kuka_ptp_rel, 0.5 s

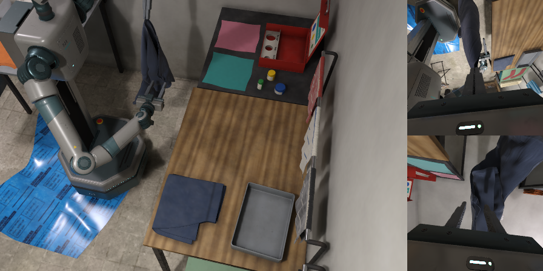R joints 41 39 -68 109 125 -29 105, 489 57 962, 0 99 -14, -100 0 1, 54. L joints 124 62 -92 122 134 -73 148, 437 177 1290, 0 -58 -82, 100 -7 5, 2. Torso joints 763. Base. Camera 1029 -1123 2436, -14 53 -84, 97 22 -2

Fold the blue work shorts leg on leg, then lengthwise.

R: PTP_REL {A1 2.13, A2 -4.15, A3 -3.26, A4 -1.48, A5 -3.36, A6 3.28, A7 3.31}
L: GRIP(0.0)
